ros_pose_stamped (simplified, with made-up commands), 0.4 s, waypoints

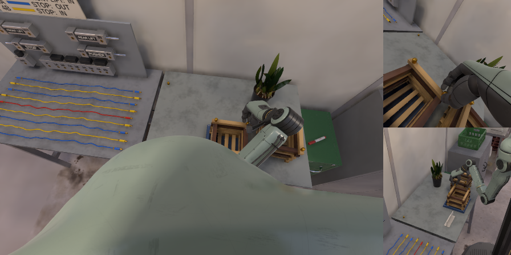R 406 -332 175, 0 0 -100, 100 -7 0, 8, tips 18 42 149, 32 69 150, 8 70 150, -14 51 68. Base. Camera 91 -13 878, 43 -8 -90, -19 -98 0
pose: {position: {x: 0.4064, y: -0.3323, z: 0.1753}, orientation: {x: -0.733, y: -0.681, z: 0.001, w: 0.001}}
gripper: {position: 0.0082}
thumb: {thumb_x: 0.0183, thumb_y: 0.0423, thumb_z: 0.1486}
index: {index_x: 0.0318, index_y: 0.0690, index_z: 0.1501}
middle: {middle_x: 0.0079, middle_y: 0.0701, middle_z: 0.1495}
ring: {ring_x: -0.0136, ring_y: 0.0513, ring_z: 0.0677}
base: {forward: 0.0000, left: 0.0000, turn_left: 0.000}

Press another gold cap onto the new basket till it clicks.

pose: {position: {x: 0.4660, y: -0.2877, z: 0.1685}, orientation: {x: -0.736, y: -0.677, z: 0.001, w: 0.002}}
gripper: {position: 0.0326}
thumb: {thumb_x: 0.0194, thumb_y: 0.0302, thumb_z: 0.1486}
index: {index_x: 0.0308, index_y: 0.0812, index_z: 0.1503}
middle: {middle_x: 0.0079, middle_y: 0.0811, middle_z: 0.1495}
ring: {ring_x: -0.0135, ring_y: 0.0482, ring_z: 0.0786}
base: {forward: 0.0001, left: 0.0000, turn_left: 0.000}
